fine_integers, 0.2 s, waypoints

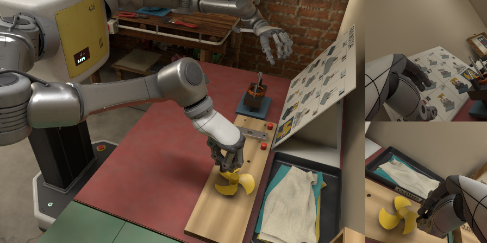R 668 -242 115, 0 0 -100, 99 -17 0, 6, tips 17 38 134, 26 60 135, 7 61 135, -11 45 64. L 690 325 119, 45 -58 -69, -54 43 -72, 39, tips 14 -23 134, 25 -79 136, 7 -79 135, -11 -80 132. Base. Camera 785 -778 677, -30 72 -63, 92 39 1
66774,-24194,11478,23980,20247,14,612,1653,3841,13433,2586,6019,13547,706,6128,13536,-1070,4461,6385,68971,32503,11916,-10898,24916,-11381,3937,1406,-2315,13416,2513,-7886,13557,675,-7858,13530,-1125,-7957,13159,0,0,0

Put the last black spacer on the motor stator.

67238,-20037,12365,24369,19770,1,0,1661,4466,13293,2542,5679,13423,683,5739,13347,-1068,4412,6429,69004,32505,11920,-10986,25010,-11314,3934,1442,-2338,13421,2510,-7889,13555,672,-7883,13527,-1123,-7960,13156,-18,72,3
